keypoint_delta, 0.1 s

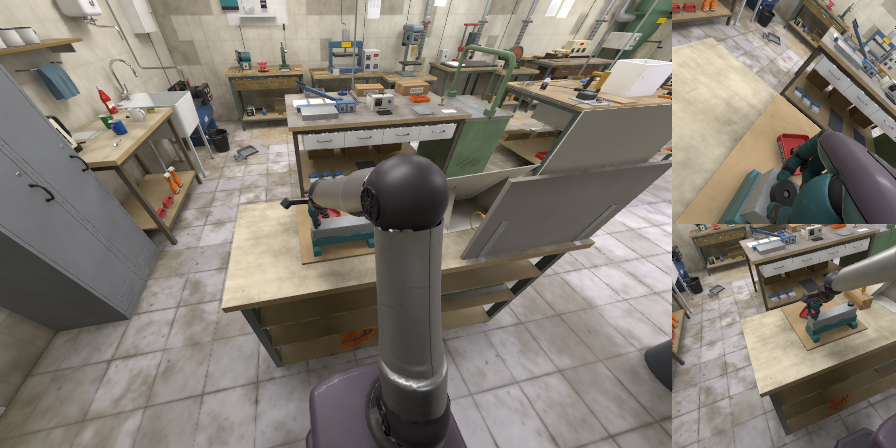R -77 562 595, 0 100 0, -24 0 97, 12, tips 14 27 123, 17 64 124, 7 45 63, -10 43 56, -22 42 51. Base. Camera 708, 0 69 72, 100 0 0

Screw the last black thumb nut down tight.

R501499501500500495499500503t500498499i500503500m500500500r500500500l500500500 B500500500
